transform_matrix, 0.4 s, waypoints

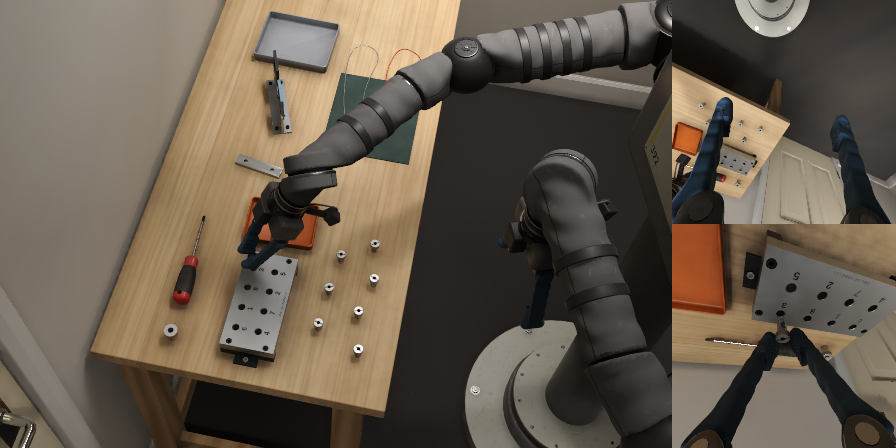R 795 -31 889, 45 10 -89, -20 98 0, 16. L 375 179 1134, 0 0 -100, -7 100 0, 124. Camera 724 796 2292, -6 -53 -84, -100 7 2
right matrix: -0.868 -0.200 0.455 0.795 -0.176 0.980 0.097 -0.031 -0.465 0.004 -0.885 0.889; gripper: 0.016
left matrix: -0.997 -0.072 -0.001 0.375 -0.072 0.997 -0.002 0.179 0.001 -0.002 -1.000 1.134; gripper: 0.124

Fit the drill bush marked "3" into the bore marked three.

right matrix: -0.868 -0.200 0.455 0.795 -0.175 0.980 0.097 -0.031 -0.465 0.004 -0.885 0.881; gripper: 0.006
